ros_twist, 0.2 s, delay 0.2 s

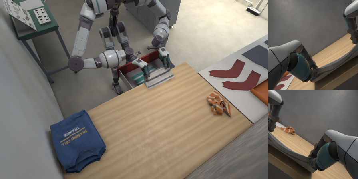R 591 -21 876, 63 10 -77, 76 13 64, 0, tips 20 44 154, 31 60 154, 6 60 154. L 586 178 877, 64 -8 -76, -76 9 -65, 0, tips 20 -43 154, 29 -61 154, 5 -60 154. Base. Camera 1301 -560 1971, -49 28 -83, 50 87 0

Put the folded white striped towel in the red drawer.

right_twist: {linear: {x: -0.080, y: 0.004, z: 0.003}, angular: {x: -0.11, y: 0.46, z: 0.02}}
right_gripper: {position: 0.000}
right_thumb: {thumb_x: 0.000, thumb_y: 0.000, thumb_z: 0.000}
right_index: {index_x: 0.000, index_y: 0.000, index_z: 0.000}
right_middle: {middle_x: 0.000, middle_y: 0.000, middle_z: 0.000}
left_twist: {linear: {x: -0.078, y: 0.001, z: 0.006}, angular: {x: 0.08, y: 0.47, z: 0.01}}
left_gripper: {position: 0.000}
left_thumb: {thumb_x: 0.000, thumb_y: 0.000, thumb_z: 0.000}
left_index: {index_x: 0.000, index_y: 0.000, index_z: 0.000}
left_middle: {middle_x: 0.000, middle_y: 0.000, middle_z: 0.000}
cmd_vel: {linear: {x: 0.000, y: 0.000}, angular: {z: 0.00}}
